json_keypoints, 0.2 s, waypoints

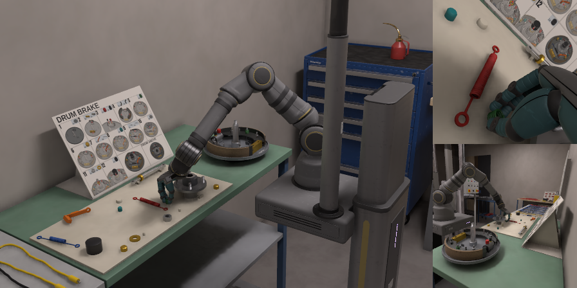R 418 318 884, 0 0 -100, 98 -20 0, 7, tips 13 28 104, 21 47 106, 6 48 106. Base. Camera -597 1422 1689, 55 -74 -38, -81 -58 -3
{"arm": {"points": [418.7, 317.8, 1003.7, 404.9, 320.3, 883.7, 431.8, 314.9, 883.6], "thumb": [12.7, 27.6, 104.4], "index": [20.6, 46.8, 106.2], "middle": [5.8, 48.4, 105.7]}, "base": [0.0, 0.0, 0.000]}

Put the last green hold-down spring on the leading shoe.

{"arm": {"points": [419.6, 317.2, 1010.4, 409.4, 319.1, 890.4, 429.0, 315.1, 890.4], "thumb": [14.1, 36.1, 102.1], "index": [19.4, 42.0, 104.3], "middle": [5.5, 44.9, 104.1]}, "base": [0.0, -0.1, 0.000]}
